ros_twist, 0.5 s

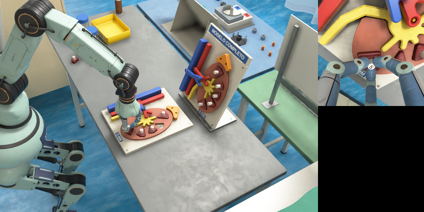R 405 -205 47, -3 -2 -100, 59 -81 0, 8, tips 0 -12 146, 11 6 146, -10 6 146. Base. Camera 344 -1094 1104, 14 67 -73, 98 -20 0

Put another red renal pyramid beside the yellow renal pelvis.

twist: {linear: {x: 0.000, y: 0.000, z: 0.000}, angular: {x: 0.00, y: 0.00, z: 0.00}}
gripper: {position: 0.027}
thumb: {thumb_x: 0.000, thumb_y: -0.022, thumb_z: 0.003}
index: {index_x: 0.023, index_y: 0.014, index_z: 0.005}
middle: {middle_x: -0.026, middle_y: 0.015, middle_z: 0.006}
cmd_vel: {linear: {x: 0.000, y: 0.000}, angular: {z: 0.000}}
